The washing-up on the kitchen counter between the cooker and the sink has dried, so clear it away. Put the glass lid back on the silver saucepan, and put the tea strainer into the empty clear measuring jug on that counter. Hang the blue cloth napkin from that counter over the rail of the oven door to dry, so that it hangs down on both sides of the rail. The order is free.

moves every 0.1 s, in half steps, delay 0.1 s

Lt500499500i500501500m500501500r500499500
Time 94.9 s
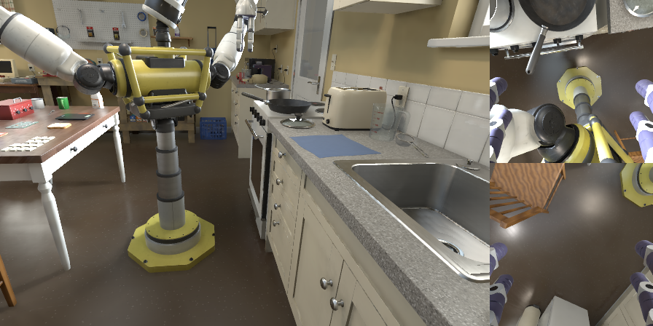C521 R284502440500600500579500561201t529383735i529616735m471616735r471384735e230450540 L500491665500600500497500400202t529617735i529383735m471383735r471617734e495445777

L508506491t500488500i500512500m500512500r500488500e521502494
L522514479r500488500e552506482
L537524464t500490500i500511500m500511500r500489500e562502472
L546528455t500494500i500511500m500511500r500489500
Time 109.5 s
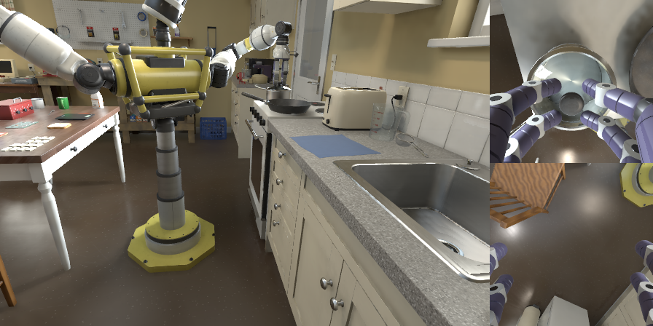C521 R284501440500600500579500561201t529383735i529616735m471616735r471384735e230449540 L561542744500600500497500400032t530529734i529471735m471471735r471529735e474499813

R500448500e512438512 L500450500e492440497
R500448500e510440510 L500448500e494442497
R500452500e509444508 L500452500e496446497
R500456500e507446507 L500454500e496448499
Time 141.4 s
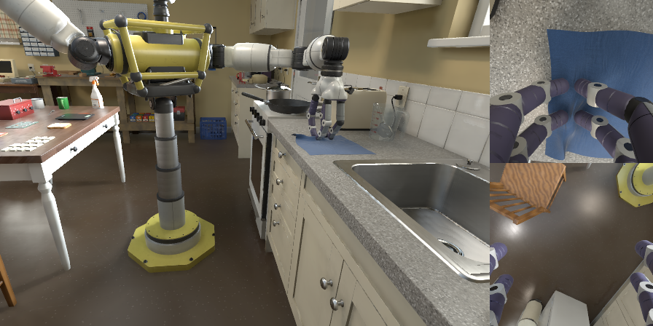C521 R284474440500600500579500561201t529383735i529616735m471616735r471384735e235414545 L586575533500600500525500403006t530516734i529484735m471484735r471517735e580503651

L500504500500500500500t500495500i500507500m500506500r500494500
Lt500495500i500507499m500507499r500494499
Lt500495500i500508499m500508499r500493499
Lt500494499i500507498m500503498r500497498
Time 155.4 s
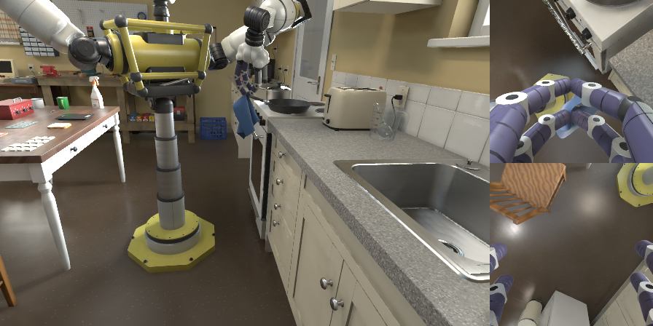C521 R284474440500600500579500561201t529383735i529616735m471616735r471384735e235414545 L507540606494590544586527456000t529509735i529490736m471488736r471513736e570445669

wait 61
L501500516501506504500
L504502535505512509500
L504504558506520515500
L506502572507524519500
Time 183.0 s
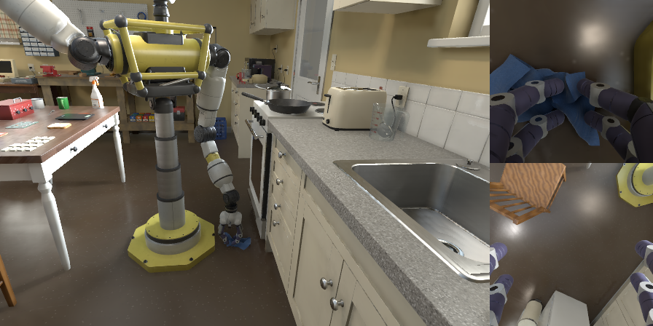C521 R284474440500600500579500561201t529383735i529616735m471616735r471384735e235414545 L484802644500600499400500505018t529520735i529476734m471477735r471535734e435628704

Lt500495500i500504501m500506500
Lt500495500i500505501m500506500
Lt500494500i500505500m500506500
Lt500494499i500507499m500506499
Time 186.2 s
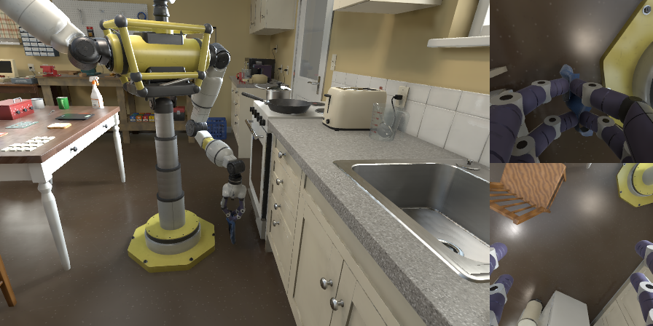C521 R284474440500600500579500561201t529383735i529616735m471616735r471384735e235414545 L488741628495600499400495508000t529509734i529484735m471500730r471525732e419622715

L502480490502502502500
hold
hold
hold
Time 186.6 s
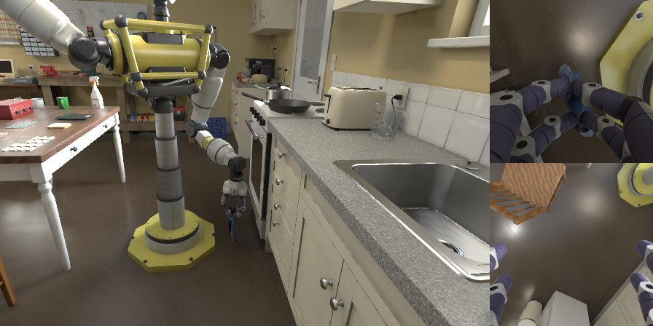C521 R284474440500600500579500561201t529383735i529616735m471616735r471384735e235414545 L488736626494600500401494509000t529509734i529484735m471500730r471525732e419623713

hold
hold
hold
hold
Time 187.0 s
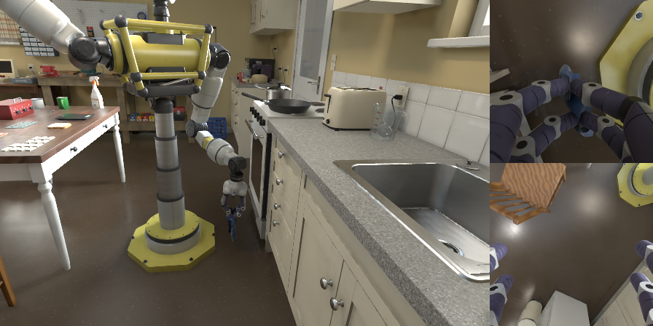C521 R284474440500600500579500561201t529383735i529616735m471616735r471384735e235414545 L488736626494600500401494509000t529509734i529484735m471500730r471525732e419623713

hold
hold
hold
hold
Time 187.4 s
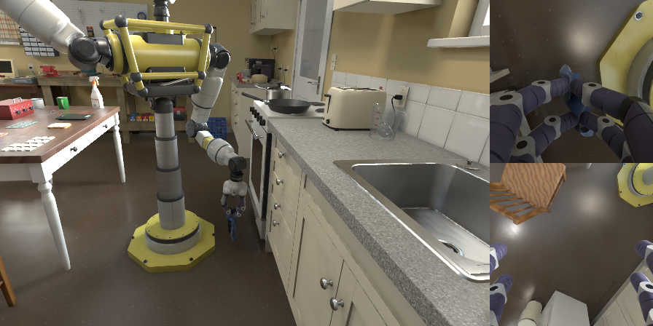C521 R284474440500600500579500561201t529383735i529616735m471616735r471384735e235414545 L488736626494600500401494509000t529509734i529484735m471500730r471525732e419623713

hold
hold
hold
hold
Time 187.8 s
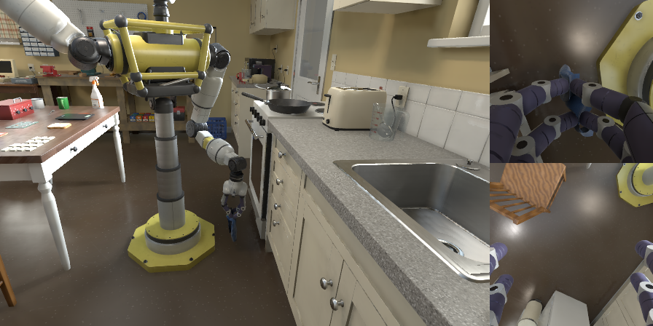C521 R284474440500600500579500561201t529383735i529616735m471616735r471384735e235414545 L488736626494600500401494509000t529509734i529484735m471500730r471525732e419623713

hold
hold
hold
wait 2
L485486495499504506500
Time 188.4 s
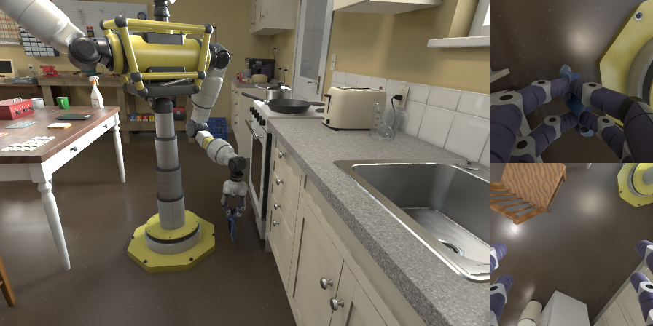C521 R284474440500600500579500561201t529383735i529616735m471616735r471384735e235414545 L488736626494600500401494509000t529509734i529484735m471500730r471525732e419623713

L467470492498508514500
L447452487494510523500
L434442483493514529500
L422432479492518533500
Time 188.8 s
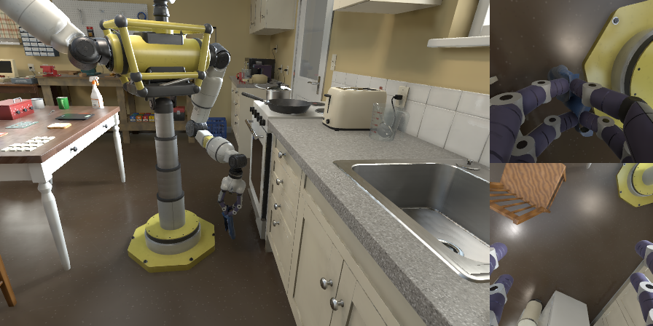C521 R284474440500600500579500561201t529383735i529616735m471616735r471384735e235414545 L480728624482598497403483515000t529509734i529484735m471500730r471525732e419623714

L421430476492518535500
L424430471492520537500
L427430465490522535500e524512480
L426426459488524534500e550516494
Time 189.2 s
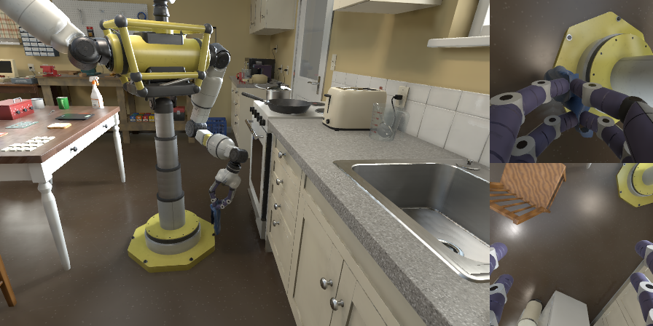C521 R284474440500600500579500561201t529383735i529616735m471616735r471384735e235414545 L462713618461592494412464531000t529509734i529484735m471500730r471525732e419623713

L428428457486526532500e558518494
L434432448486526532500e575522490
L435436438486524532500e597524488
L437440428487524528500e612522485
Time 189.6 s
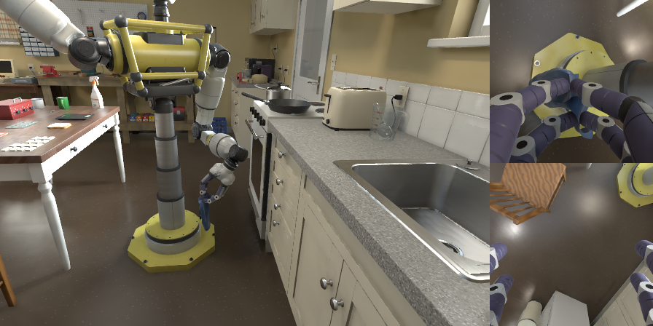C521 R284474440500600500579500561201t529383735i529616735m471616735r471384735e236414545 L447698608443582495427452549000t529509734i529484735m471500730r471525732e429626712

L438444421486522524500e618520475
L441450415486520520500e616516461
L444452409484520520500e619512447
L445452405484520520500e617506433
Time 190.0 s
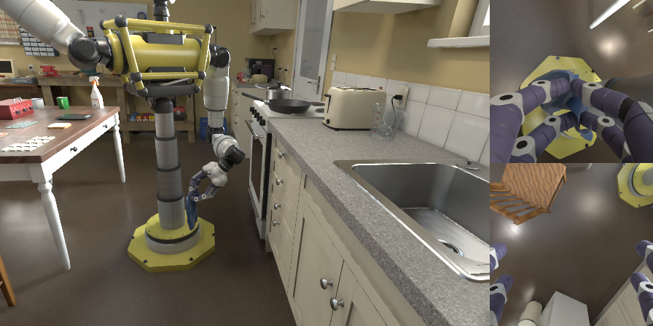C521 R284474440500600500579500561201t529383735i529616735m471616735r471384735e236414545 L433687592433574500443449564000t529509734i529484735m471500730r471525732e452630707

L445456407487520518500e605500419
L443454405492520513500e567496394
L443456407497522508500
L440454402497524504500
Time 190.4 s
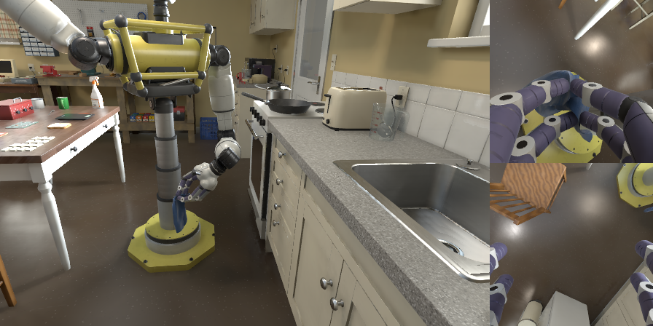C521 R284474440499600500579500561201t529383735i529616735m471616735r471384735e236414545 L421677573428569507459448575000t530509734i529484735m471500730r471525732e473630687

L441454405498526500500
L448448410501526494500
L456444415502526486500
L465438419502526478500
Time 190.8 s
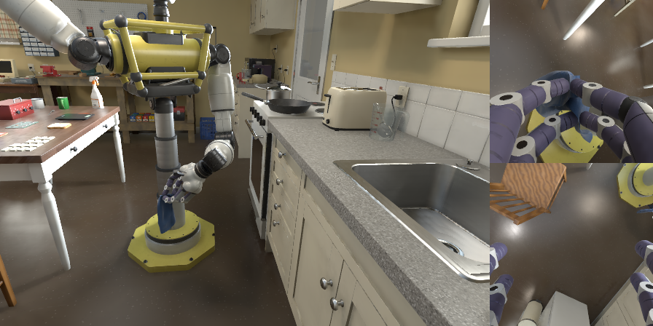C521 R284474440499600500579500561201t529383735i529616735m471616735r471384735e236414545 L410668554432569523474447581000t530509734i529484735m471500730r471525732e473626655

L472432424502528474500
L484430440502524474500e523430374
L488426451500520474500e554420383
L500428465498518473500e570414396
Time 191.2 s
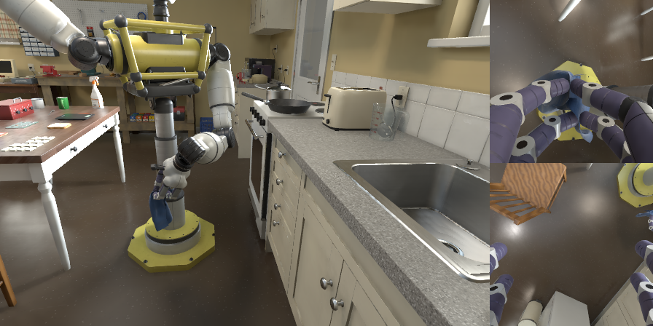C521 R284474440499600500579500561201t529383735i529616735m471616735r471384735e236414545 L406654541451579538481448584000t529509734i529484735m471500730r471525732e473612625

L504424474500516478500e569408404
L509420481500514478500e566402410
L515420492502510478500e565398418
L520418501506506477500e562388421
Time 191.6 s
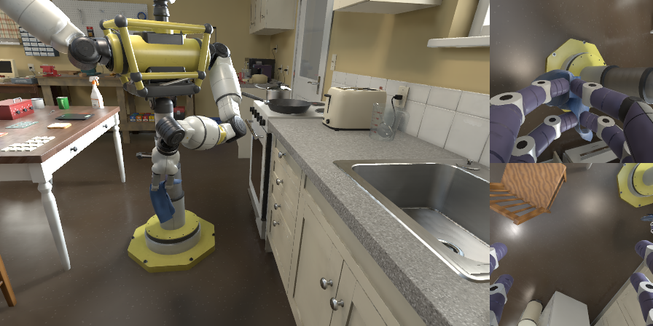C521 R284474440500600500579500561201t529383735i529616735m471616735r471384735e236414545 L407638536473587542481453586000t529509734i529484735m471500730r471525732e486592603

L529418509508502475500e559382429
L536418516511500473500e554378436
L541420521511496473500e552376444
L549426523513486474500e550386458
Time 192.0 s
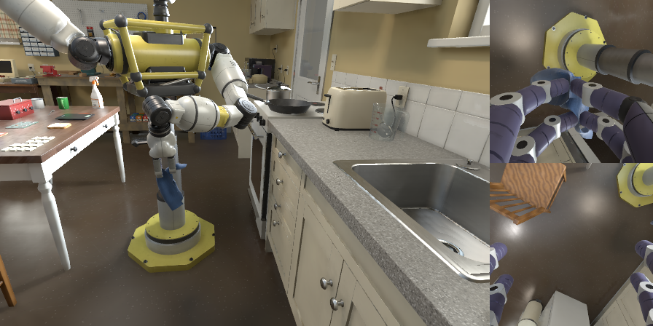C521 R284474440500600500579500561201t529383735i529616735m471616735r471384735e236414545 L415622538493589546473454585000t529509734i529484735m471500730r471525732e498568587

L555432520515478474500e547396472
L558438516512474476500e544410481
L557440512510470477500e544416489
L555446509509468481500e549414496
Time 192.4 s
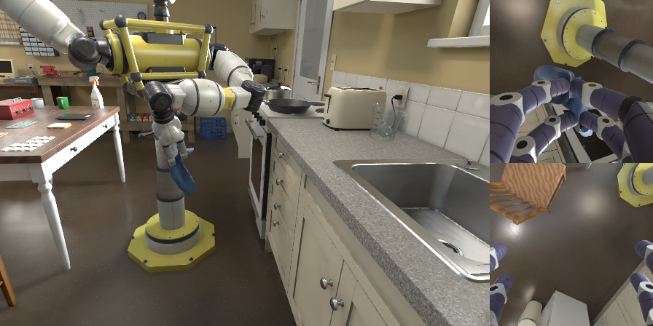C521 R284474440500600500579500561201t529383735i529616735m471616735r471384735e235414545 L426608542503586550451458576000t529509734i529484735m471500730r471525732e509545580

L558448506507464483500e555402499
L560450504505464485500e560392506
L566446505503464484500e561384512
L578440509503464484500e567368526
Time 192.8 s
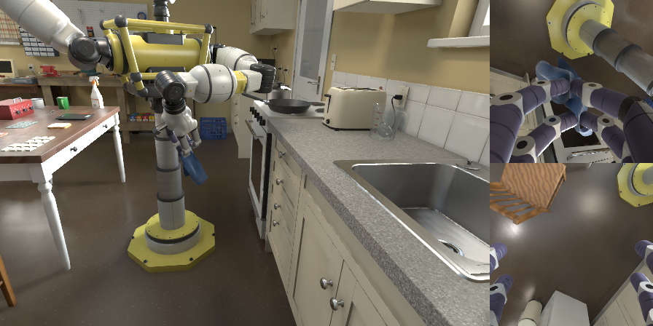C521 R284474440500600500579500561201t529383735i529616735m471616735r471384735e235414545 L439597544502585553429464560000t529509734i529484735m471500730r471525732e520524580

Re500494500 L587436515501464484500e565354535
L594434520500466486500e563354545
L595438528502470486500e564390555
L593438536504476489500
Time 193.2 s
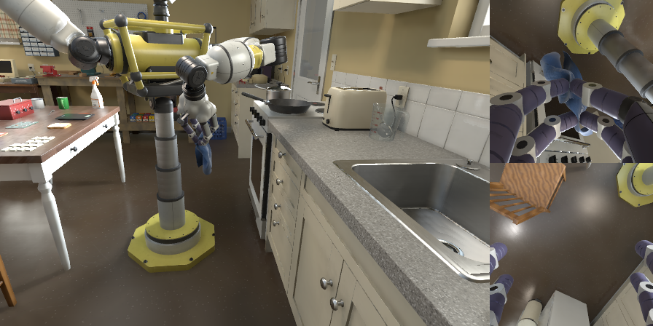C521 R284474440500600500579500561201t529383735i529616735m471616735r471384735e235414545 L457584547500585553412474541000t529509734i529484735m471500730r471525732e533495587

L592438544504482490500
L587440549506486491500e554434564
L584440555506486491500e542414564
L579440558507484493500e545428571
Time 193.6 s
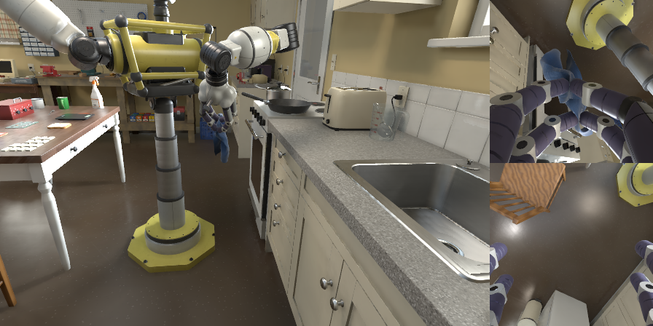C521 R284474440500600500579500561201t529383735i529616735m471616735r471384735e235414545 L475571556499584554406481528000t529509734i529484735m471500730r471525732e546480600

L578440564507486495500
L577438570507486495500
L571440573509486497500
L563442572509486497500
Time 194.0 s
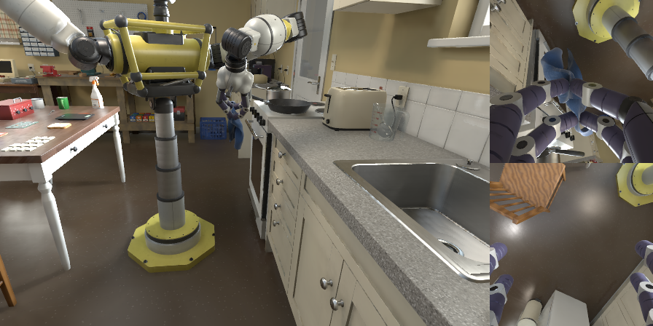C521 R284474440501600500579500561201t529383735i529616735m471616735r471384735e235414545 L491558569496583555403484517000t529509734i529484735m471500730r471525732e557467617

L556452564509490497500
L542462550507492497500e521476552
L528474535506494499500e506468536
L513488518e498478514
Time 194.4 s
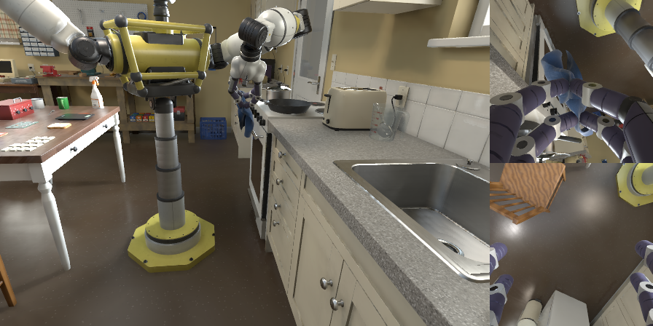C521 R284474440500600500579500561201t529383735i529616735m471616735r471384735e235414545 L502548581492582556402485509000t529509734i529484735m471500730r471525732e565462633

hold
hold
hold
hold
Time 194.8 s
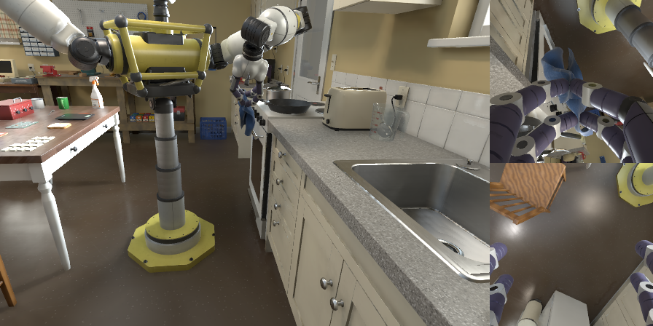C521 R284474440500600500579500561201t529383735i529616735m471616735r471384735e236414545 L503547582492581558401485508000t529509734i529484735m471500730r471525732e565459636

hold
hold
hold
hold
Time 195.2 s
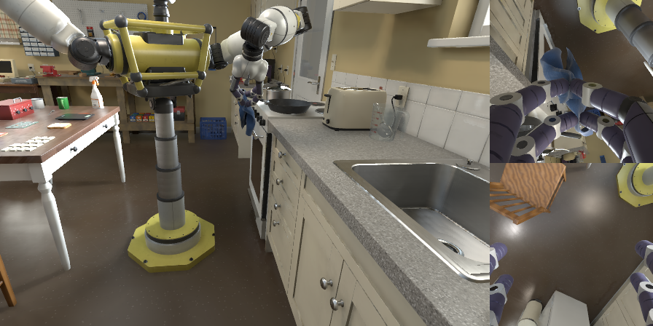C521 R284474440500600500579500561201t529383735i529616735m471616735r471384735e236414545 L503547582492581558401485508000t529509734i529484735m471500730r471525732e565459635

hold
hold
hold
L498502522
L498504546502500498500
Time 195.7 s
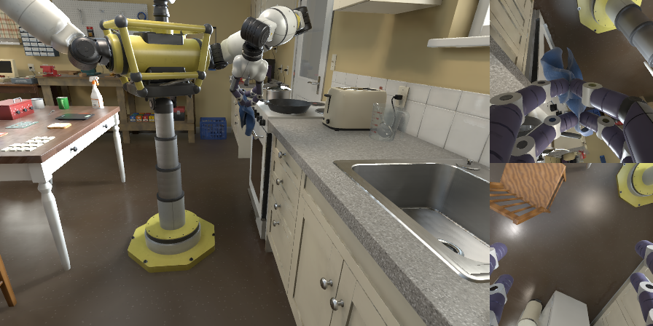C521 R284474440500600500579500561201t529383735i529616735m471616735r471384735e236414545 L503547583492581558401485508000t529509734i529484735m471500730r471525732e565459635

L500506573
L501506589502500498500
L500506606505500497500e528494572
L500506609e524494573
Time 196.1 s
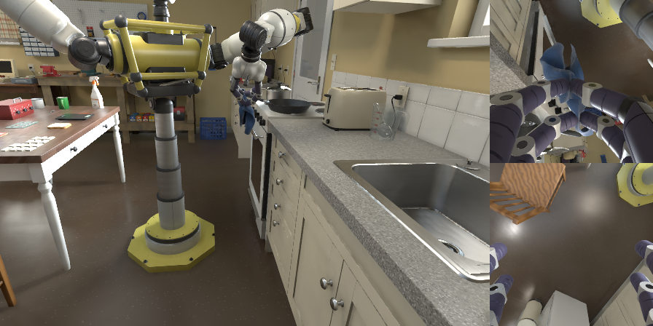C521 R284474440500600500579499561201t529383735i529616735m471616735r471384735e235414545 L503549599494580559401487508000t529509734i529484735m471500730r471525732e570459645

L499506611507498497500
L501508612
L501506612506500499500
L501506612507500497500
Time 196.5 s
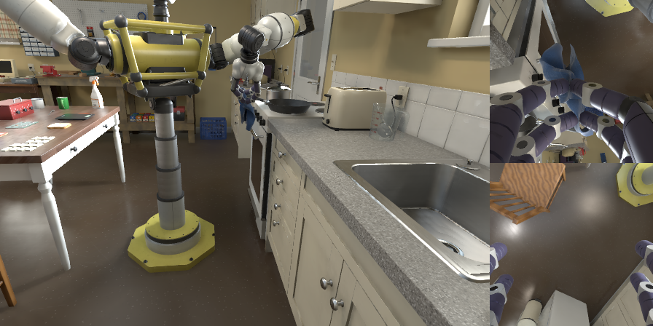C521 R284474440501600500579499561201t529383735i529616735m471616735r471384735e235414545 L503550622496580560401489508000t529509734i529484735m471500730r471525732e575458661

L502506610509500497500
L504508606509498497500e514510575
L515508600509498493500
L528508588510498490500
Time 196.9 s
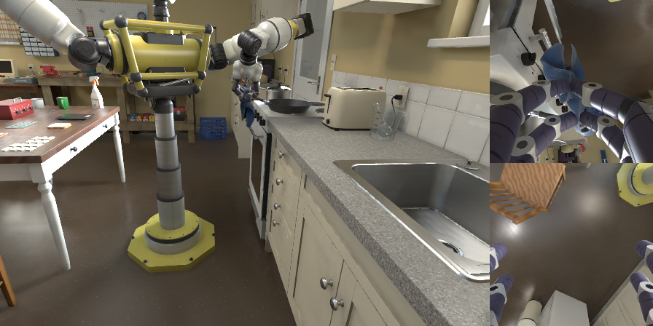C521 R284474440501600500579499561201t529383735i529616735m471616735r471384735e235414545 L503552645498578563401492507000t529509734i529484735m471500730r471525732e579460679

L537508567514498480500
L547508549515498470500
L555508532517498462500
L561508523516500464500e485464459
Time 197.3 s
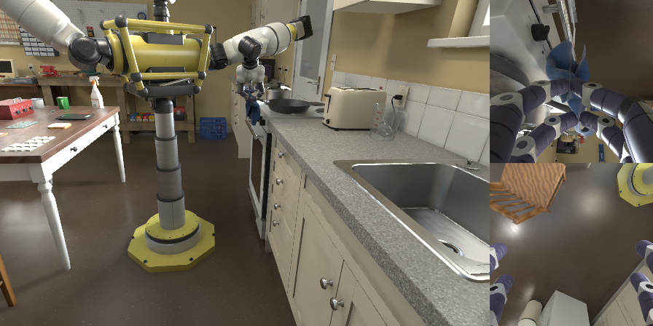C521 R284474440500600500579500561201t529383735i529616735m471616735r471384735e235414545 L512554659508572569400507505000t529509734i529485735m471500730r471525732e580462688

L562508519516500466500e479450456
L554508515512500467500e484464461
L533516508509502473500
L512526502506504479500
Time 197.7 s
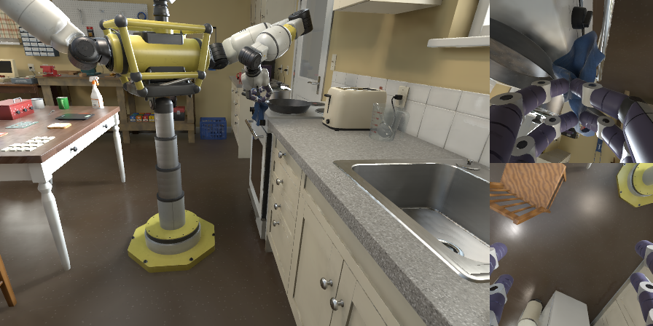C521 R284474440500600500579500561201t529383735i529616735m471616735r471384735e236414545 L525556664522561576404529504000t529509734i529485735m471500730r471525732e577456681

L496534497505504483500
L490536496505502485500
L490540498504502487500
L488542498504502487500
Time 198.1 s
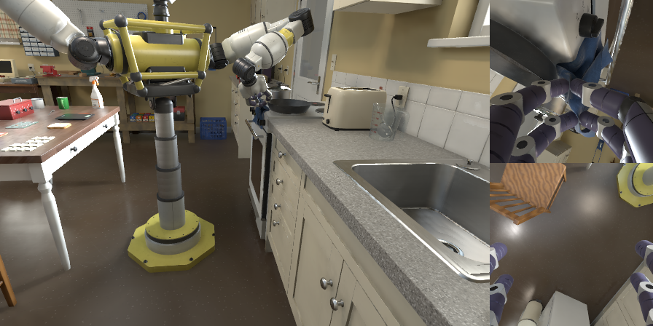C521 R284474440500600500579500561201t529383735i529616735m471616735r471384735e236414545 L524563663531553579409541508000t529509734i529485735m471500730r471525732e576457666

L480546497504502489500
L472546495504502489500
L470548497502502490500
L470550499501502494500
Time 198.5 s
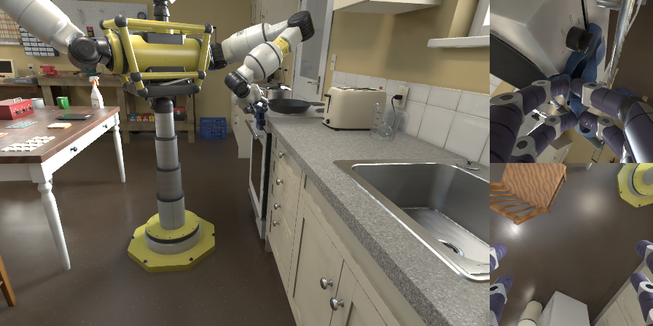C521 R284474440500600500579500561201t529383735i529616735m471616735r471384735e236413545 L520572663538546580414550512000t529509734i529485735m471500730r471525732e572464646

L471550501
L471552501498500502500
L471550503
L471548505497498506500
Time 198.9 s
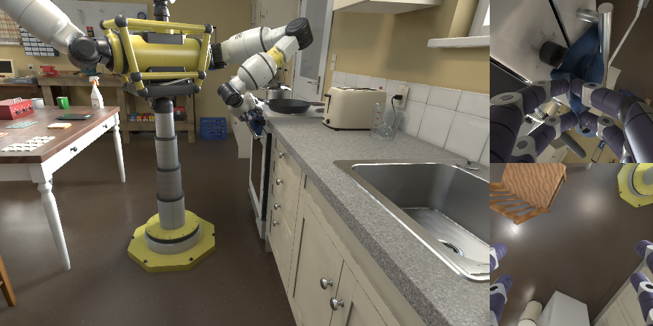C521 R284474440500600500579500561201t529383735i529616735m471616735r471384735e236414545 L514583663540543581416552514000t529509734i529485735m471500730r471525732e568473631

L473548505497498508500
L477548506495498507500
L485546506495498505500
L491544505495498505500
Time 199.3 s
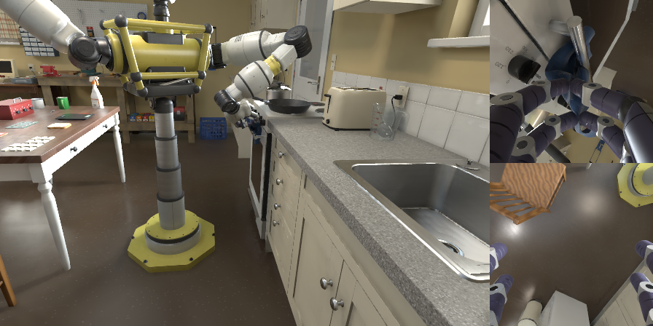C521 R284474440500600500579500561201t529383735i529616735m471616735r471384735e236414545 L509593664539546580414550513000t529509734i529485735m471500730r471525732e566483624

L499540504497498506500
L501534506497498506500
L501520504
hold
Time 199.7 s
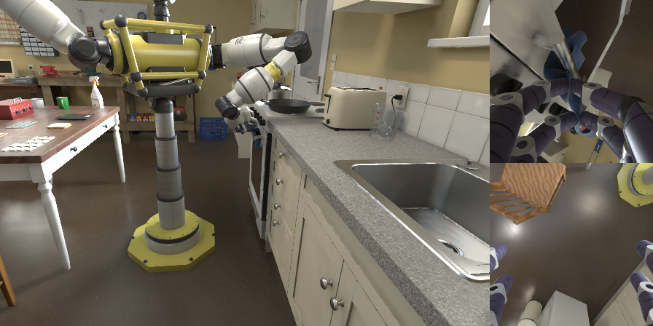C521 R284474440500600500579500561201t529383735i529616735m471616735r471384735e235414545 L508601666536547580413547512000t529509734i529485735m471500730r471525732e567489624

hold
hold
hold
hold
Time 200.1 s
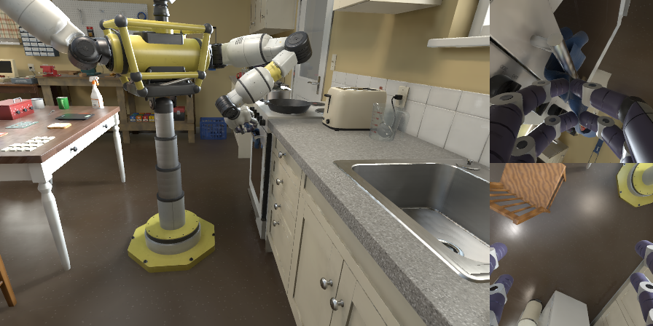C521 R284474440500600500579500561201t529383735i529616735m471616735r471384735e235414545 L508602666536548580413547511000t529509734i529485735m471500730r471525732e567489625

hold
hold
hold
hold
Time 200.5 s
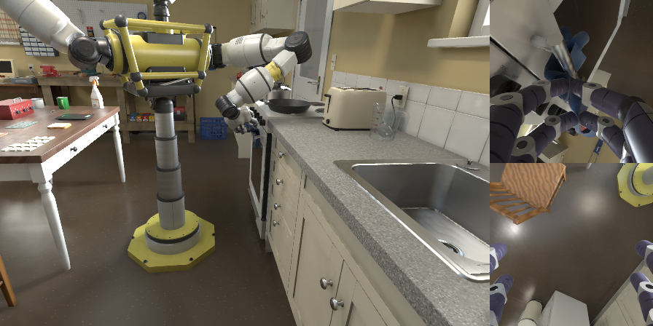C521 R284474440500600500579500561201t529383735i529616735m471616735r471384735e235414545 L508602666536548580412547511000t529509734i529485735m471500730r471525732e568489625

hold
hold
hold
hold
